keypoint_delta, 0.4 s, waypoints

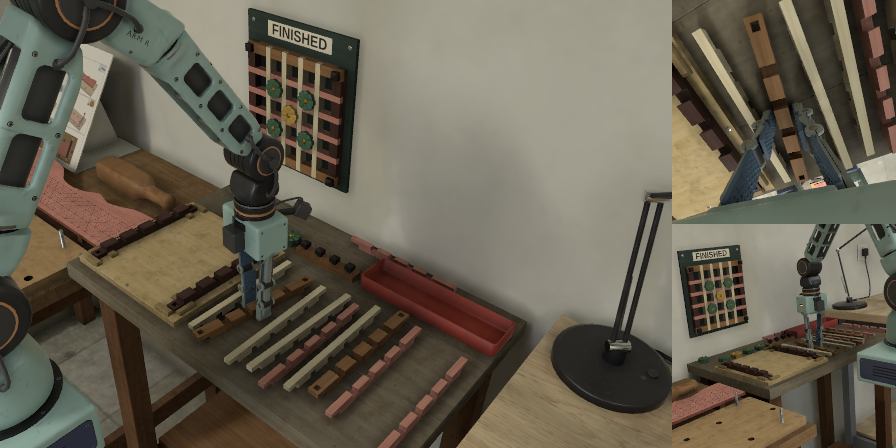R -97 701 824, 0 100 0, 67 0 -75, 28. Base. Camera 725, 3 55 84, 100 -5 0

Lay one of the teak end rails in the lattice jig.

R500500500513500486487500514 B500500500
